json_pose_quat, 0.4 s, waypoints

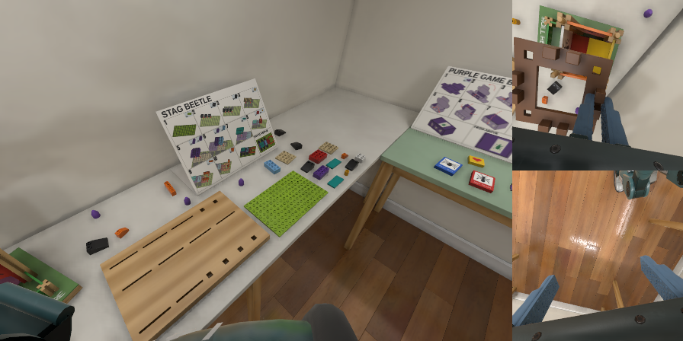R 271 -388 281, 1 1 -100, 0 100 1, 110. L 208 688 274, 0 0 -100, 12 99 0, 11. Base. Camera 110 22 582, 72 20 -66, 27 -96 0
{"right": {"position": [0.271, -0.388, 0.281], "rotation": [0.005, -0.001, 1.000, 0.003], "gripper": 0.110}, "left": {"position": [0.208, 0.688, 0.274], "rotation": [0.002, 0.061, 0.998, -0.001], "gripper": 0.011}, "base": [0.000, 0.000, 0.000]}

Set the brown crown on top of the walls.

{"right": {"position": [0.271, -0.388, 0.282]}, "left": {"position": [0.166, 0.711, 0.255], "rotation": [-0.001, 0.073, 0.997, 0.002], "gripper": 0.000}}
